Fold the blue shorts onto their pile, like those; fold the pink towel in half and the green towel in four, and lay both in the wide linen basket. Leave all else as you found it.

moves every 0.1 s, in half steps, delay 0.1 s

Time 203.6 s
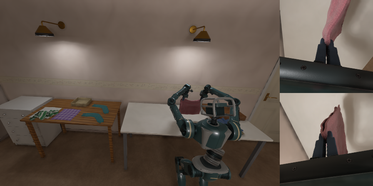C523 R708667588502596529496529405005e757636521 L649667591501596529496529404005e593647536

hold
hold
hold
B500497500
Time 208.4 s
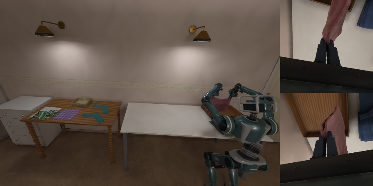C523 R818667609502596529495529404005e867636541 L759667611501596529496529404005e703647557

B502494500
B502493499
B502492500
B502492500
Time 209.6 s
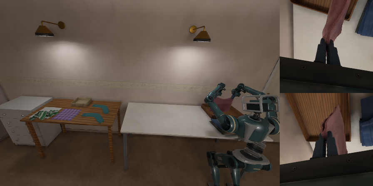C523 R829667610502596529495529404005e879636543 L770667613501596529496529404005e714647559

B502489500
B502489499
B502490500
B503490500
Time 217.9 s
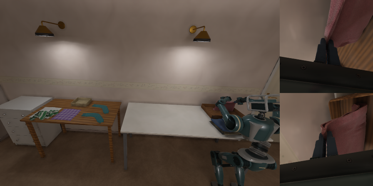C523 R888706656504562578496578438004e918664546 L828706659505562578496578438005e764670573

R498528466489500501500 L498528466489500501500
R498528466489500501500 L499528465489500501500
R500530467489500501500 L498530466489498501500
R500532467489500501500 L500530467489500501500e496496502
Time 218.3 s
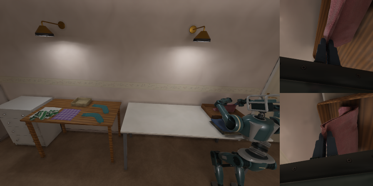C523 R888712649504568573496573432004e921665543 L827712652505568573496573432005e760670574

R498534466487500499500 L500532467487500502500e494500500
R498534466486500501500 L498532466487500502500e493504502
R500534467486500501500 L498536466486500501500
R500536467486500501500 L498534469487500499500
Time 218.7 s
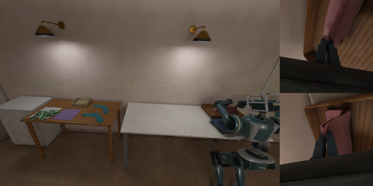C523 R888720641503575566496566425004e923666540 L827719644504575566495566425005e758671574

R500534467489502501500 L498532469487500499500
R498534469489502501500e503500497 L500534467487500502500
R500532470487500499500 L500534467487500502500
R497530470486498501500 L498532469487500502500
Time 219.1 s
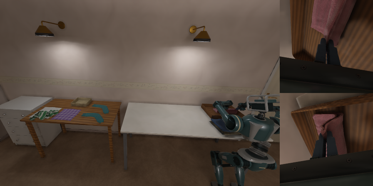C523 R887727634504580560495560420004e925667539 L827727637503580560495560420005e756673575

R500532470487500502500 L498530472487500499500
R500530470489500501500 L498530472487500499500
R498528472489500501500 L498530472486500501500
R499528475489500501500 L499528475487500502500
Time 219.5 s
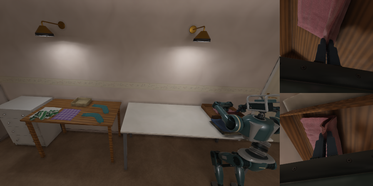C523 R887733628503585553495553415004e926669538 L826733631503585552495552415005e755676575

R500528476489500501500 L500528476489500501500
R500526476489500501500 L500526476489500501500
R499524477489500501500 L500522476489500501500
R500522479490500499500 L500520479490500502500
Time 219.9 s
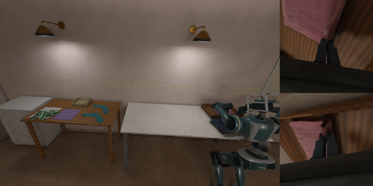C523 R887738623502588547495547412004e927670537 L826738627503589546495547412005e755678576

R500520482490500499500 L499518480492500500500e500500500
R499518483490500502500 L499516483492500500500
R499518483492500500500 L498514485492500500500
R499516486492500500500 L501514484492500500500
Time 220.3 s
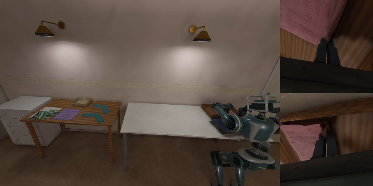C523 R887742619502591541495541409004e927671537 L826741623502591541494541409005e755679576

R501514487 L499512486494500500500
R499510489494500500500 L499510489494500500500
R500508492e496496504
hold
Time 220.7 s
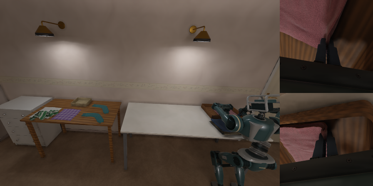C523 R887745617502593537495537407004e927671537 L826744620502593537494537407005e755680576

hold
hold
R501496501500500500519 L500498500500500500519
R500494500500500500523 L500494497500500500524
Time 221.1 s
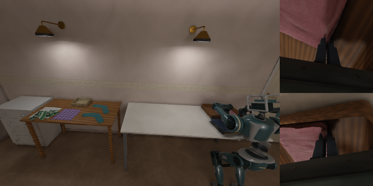C523 R887745617502593537495537407006e927671538 L826744621502593537494537407006e755680576

R500492492497500500500 L500492492497500500500
R499492483494500500500 L501492484
R500490479494500500500 L500490479494500500500
R497488476492500500500 L499488475492500500500
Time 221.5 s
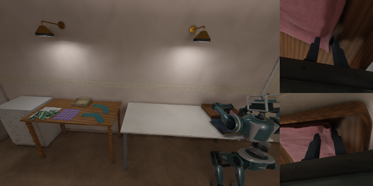C523 R887743614502594535495535407027e927670537 L826742618502593536494536407029e754679576

R499484475489500501500 L499484475486500501500
R499478477486500501506 L499480477486500501505
R499466483486500501500 L499466483486500501500
R499454489486500501517 L499454489486500501516
